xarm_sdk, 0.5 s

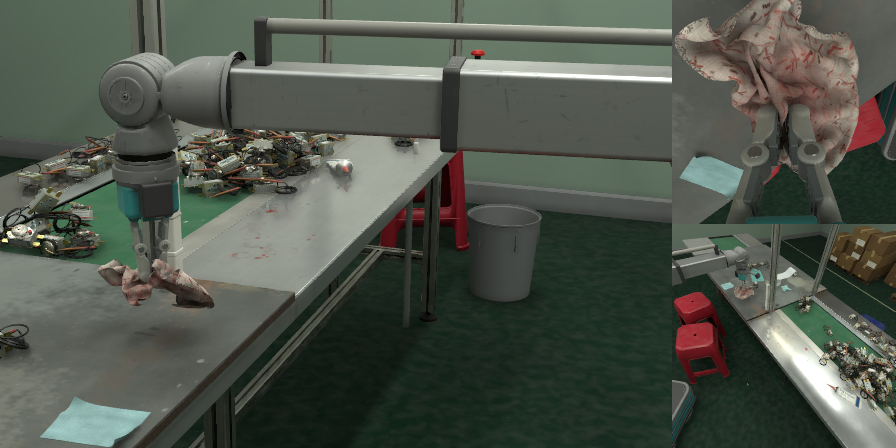R 728 -527 847, -1 0 -100, -100 0 1, 4. Camera 979 443 1217, -42 -86 -31, -90 44 1
arm.set_servo_cartesian([727.7, -527.2, 847.3, 179.6, 0.0, -90.0])
arm.set_gripper_position(48)

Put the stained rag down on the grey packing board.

arm.set_servo_cartesian([727.6, -527.3, 822.9, 179.7, 0.1, -90.0])
arm.set_gripper_position(66)
